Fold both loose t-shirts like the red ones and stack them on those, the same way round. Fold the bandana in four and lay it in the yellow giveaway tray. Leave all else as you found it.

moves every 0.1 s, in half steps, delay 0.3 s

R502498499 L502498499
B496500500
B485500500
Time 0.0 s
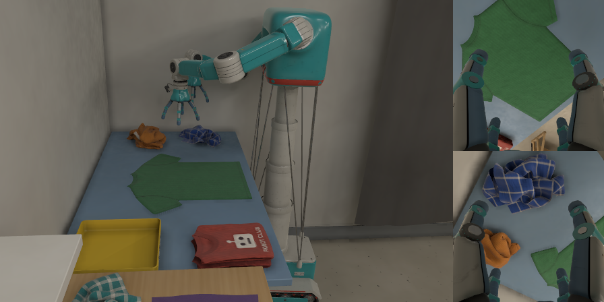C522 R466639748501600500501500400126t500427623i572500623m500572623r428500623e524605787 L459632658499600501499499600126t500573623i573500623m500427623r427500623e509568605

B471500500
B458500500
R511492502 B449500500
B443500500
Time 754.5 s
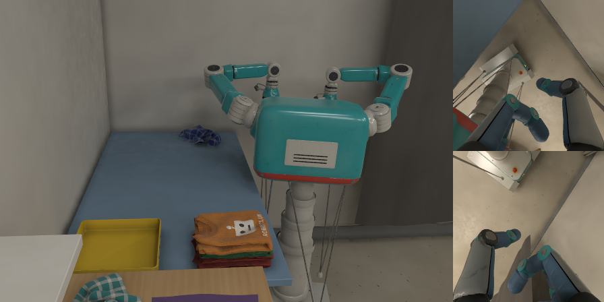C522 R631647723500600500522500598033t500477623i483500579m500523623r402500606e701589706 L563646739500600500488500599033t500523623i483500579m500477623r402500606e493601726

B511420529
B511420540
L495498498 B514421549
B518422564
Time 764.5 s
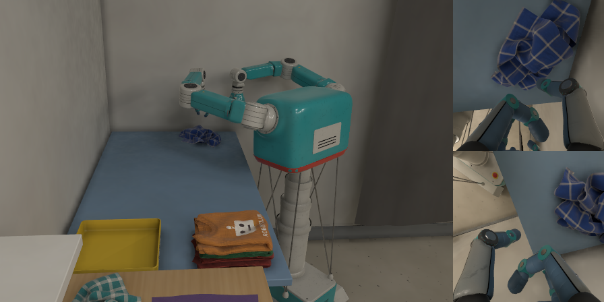C522 R521661757500600500445500584033t500477623i483500579m500523623r402500606e588600784 L477658755511598515422500562033t500523623i483500579m500477623r402500606e468614675

R499498498 L501498497502500499500 B500500538
R498496494 L500496494 B500501552
B500503554
L498498501 B500505549
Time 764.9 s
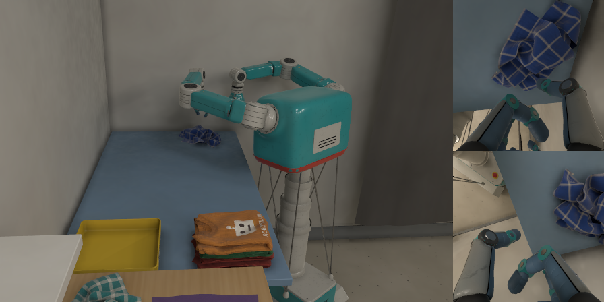C522 R519661755500600500442500582033t500477623i483500579m500523623r402500606e583600784 L474658751511598515420500559033t500523623i483500579m500477623r402500606e469614669

B500507535
B501509517
R504498500 L505496502
hold
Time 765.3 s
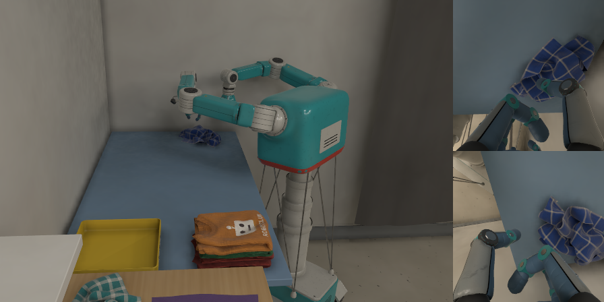C522 R509660745500600500432500573033t500477623i483500579m500523623r402500606e570600782 L465658735509598517412499548033t500523623i483500579m500477623r402500606e471614655

hold
hold
hold
hold
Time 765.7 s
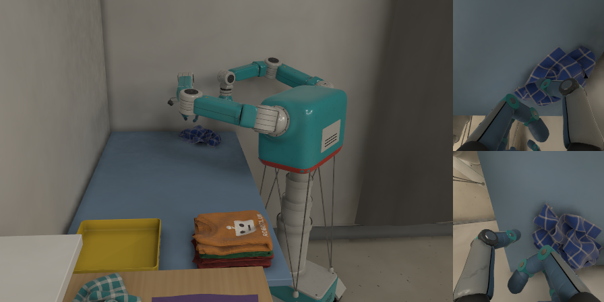C522 R507661742500600500429500571033t500477623i483500579m500523623r402500606e567600782 L464658731508598518411499545033t500523623i483500579m500477623r402500606e471614651

hold
R502496499
hold
L501498502 B500500500
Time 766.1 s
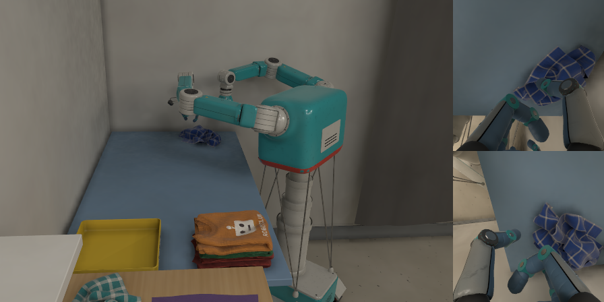C522 R507661743500600500430500571033t500477623i483500579m500523623r402500606e567600782 L464658732508598517411499545033t500523623i483500579m500477623r402500606e471614652

L495508521506500498500
L487522544511500496500
L482538563514500492500
L480550570518498491500
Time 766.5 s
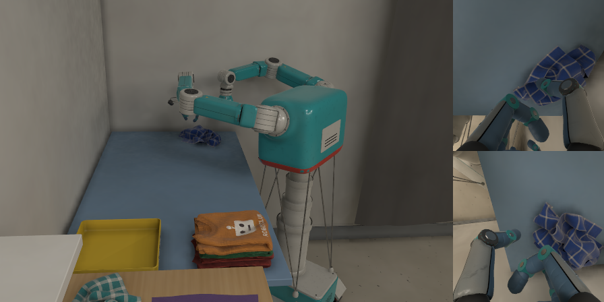C522 R507661743500600500430500571033t500477623i483500579m500523623r402500606e567600782 L463658733508598518411499545033t500523623i483500579m500477623r402500606e472615653

L482562563516498492500
L485570549513498495500
L490574530509500496500
L496572512
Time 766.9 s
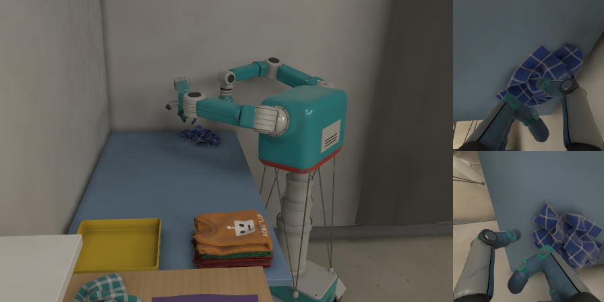C522 R507661743500600500430500571033t500477623i483500579m500523623r402500606e567600782 L459668747514595529410500545033t500523623i483500579m500477623r402500606e477623665

R501498497 L501564502
L502556499
L502532499
hold
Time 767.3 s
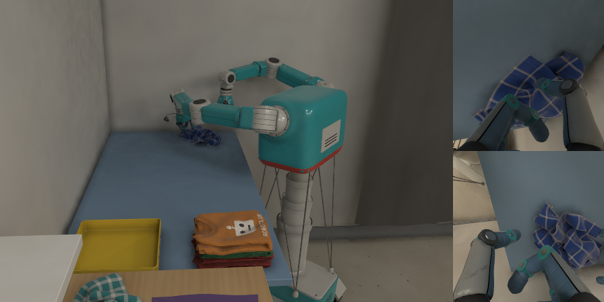C522 R507661743500600500430500571033t500477623i483500579m500523623r402500606e567600782 L458684752517593533411501545033t500523623i483500579m500477623r402500606e482632670

L502496499
hold
L499498498
L499506498
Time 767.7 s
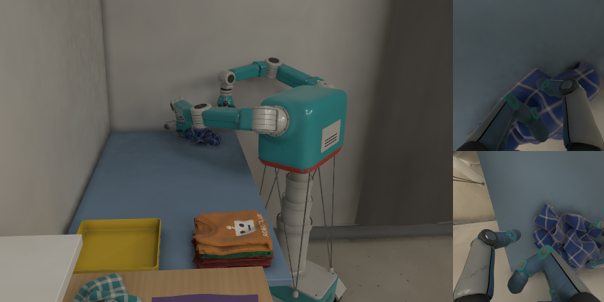C522 R507661743500600500430500571033t500477623i483500579m500523623r402500606e567600782 L458690752517593534410500545033t500523623i483500579m500477623r402500606e483634671

L499514498
L500514500
L500512500
L501506497
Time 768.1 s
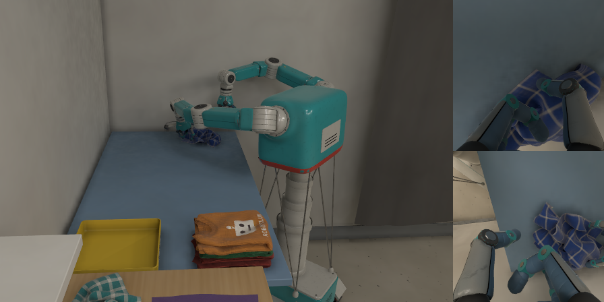C522 R507661743500600500430500571033t500477623i483500579m500523623r402500606e567600782 L457692752517593534411500545033t500523623i483500579m500477623r402500606e483635671

hold
hold
hold
L502500499
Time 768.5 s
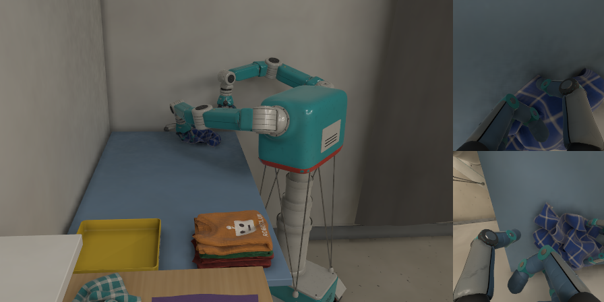C522 R507661743500600500430500571033t500477623i483500579m500523623r402500606e567600782 L457694752517593534410500545033t500523623i483500579m500477623r402500606e484636672

hold
L502502499
Lt500499500
hold
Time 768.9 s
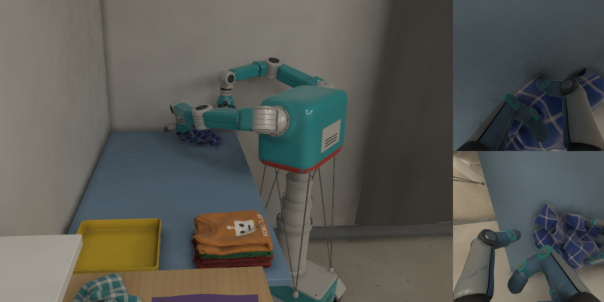C522 R507661743500600500430500571033t500477623i483500579m500523623r402500606e567600782 L457694752517593534410500544033t500523623i483500579m500477623r402500606e484636672

hold
Lt500489501m500507501
hold
Lt500492501m500506501
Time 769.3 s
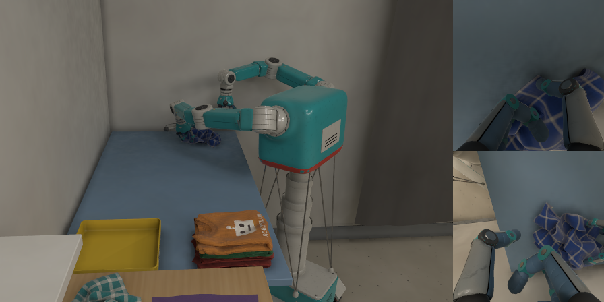C522 R507661743500600500430500571033t500477623i483500579m500523623r402500606e567600782 L457694752517593534410500544033t500523623i483500579m500477623r402500606e484636672

Lt500501501m500500501
Lt500506502m500495502
L501504497t500507503m500492503
Lt500508503m500489503
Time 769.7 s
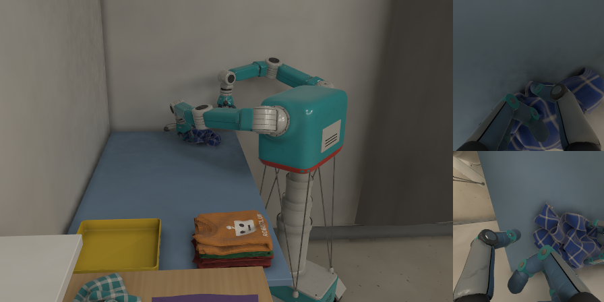C522 R507661743500600500430500571033t500477623i483500579m500523623r402500606e567600782 L457694753517593534410500545018t500513624i483500579m500482624r402500606e484636672

hold
hold
hold
Lm500494502
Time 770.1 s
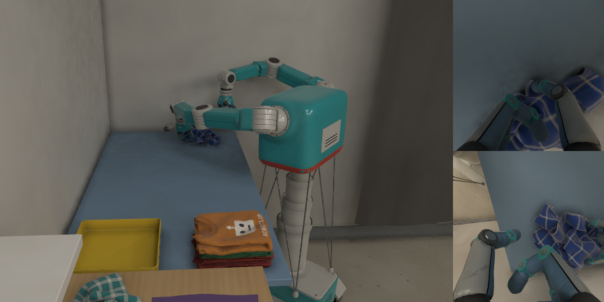C522 R507661743500600500430500571033t500477623i483500579m500523623r402500606e567600782 L457693752517593534410500545025t500517625i483500579m500478625r402500606e484636672

hold
L501504497
L501502497t500504501m500495501
Lt500503501m500496501
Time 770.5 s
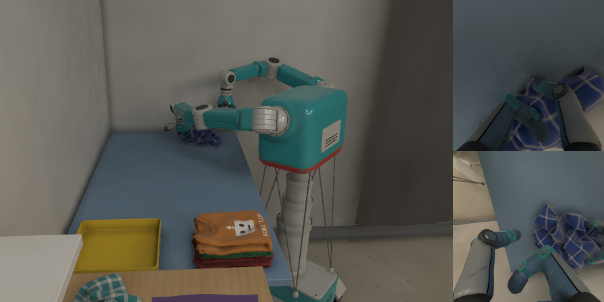C522 R507661743500600500430500571033t500477623i483500579m500523623r402500606e567600782 L457693753517593534410500545027t500517626i483500579m500477626r402500606e484636672

Lt500501501m500497501
hold
hold
Lt500478491m500508500
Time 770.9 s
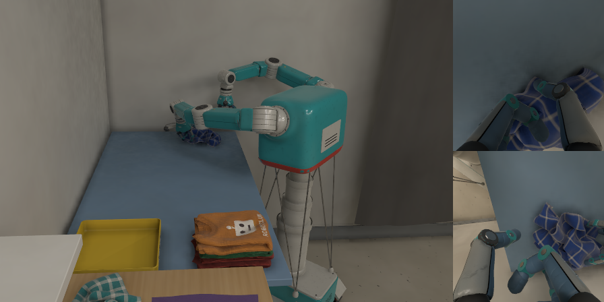C522 R507661743500600500430500571033t500477623i483500579m500523623r402500606e567600782 L457693752517593534410500545029t500519626i483500579m500476626r402500606e484636672

Lm500510499
hold
Lt500494496
L502502499501498502500
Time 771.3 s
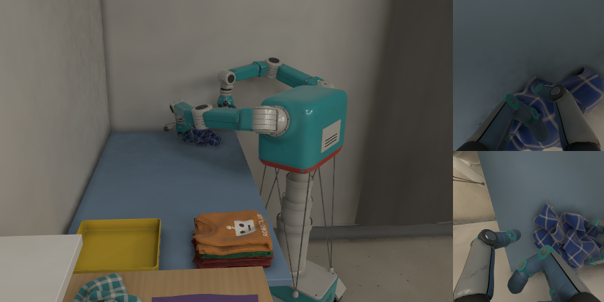C522 R507661743500600500430500571033t500477623i483500579m500523623r402500606e567600782 L457693752517593534410500545009t500502621i483500579m500480626r402500606e484636672

hold
hold
hold
hold
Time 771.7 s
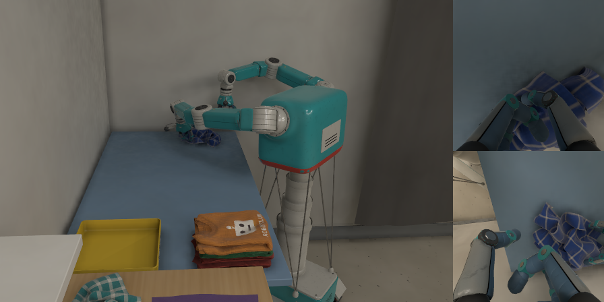C522 R507661743500600500430500571033t500477623i483500579m500523623r402500606e567600782 L457694752516593534410500544000t500496617i483500579m500485625r402500606e483636671

hold
hold
L499492498
L499486498
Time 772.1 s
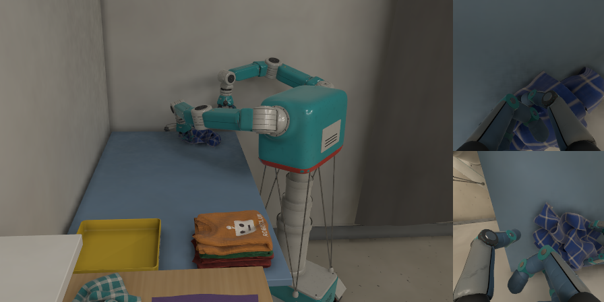C522 R507661743500600500430500571033t500477623i483500579m500523623r402500606e567600782 L457694752516593534410500544000t500496617i483500579m500486625r402500606e483636671

L500484500
L502490499
hold
hold
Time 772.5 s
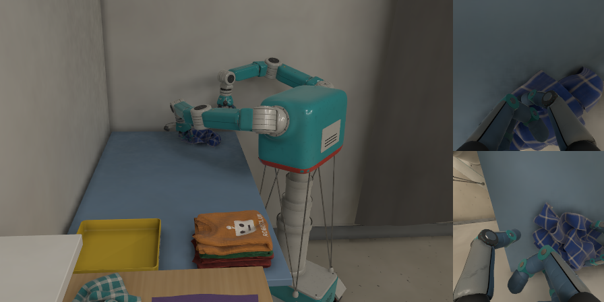C522 R507661743500600500430500571033t500477623i483500579m500523623r402500606e567600782 L457692752516593534410500544000t500496617i483500579m500486625r402500606e483636671

Lt500497497m500493500
Lt500512503
Lt500512503m500493499
Lt500512503m500494499
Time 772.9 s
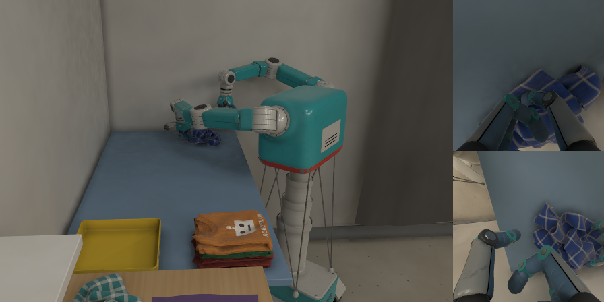C522 R507661743500600500430500571033t500477623i483500579m500523623r402500606e567600782 L457692752516593534410499544000t500496617i483500579m500486625r402500606e483635670

Lt500512501m500497498
Lt500512501m500498499
hold
hold
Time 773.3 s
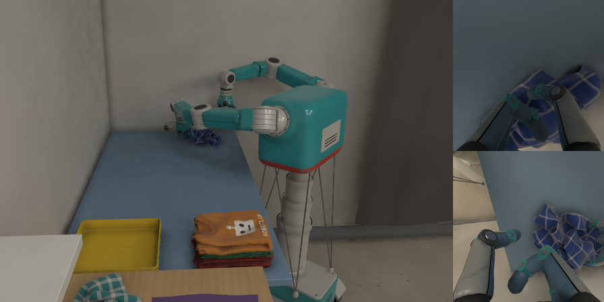C522 R507661743500600500430500571033t500477623i483500579m500523623r402500606e567600782 L457692752516593534410499544017t500508619i483500579m500478624r402500606e483635670

hold
hold
Lt500501501
Lt500503502
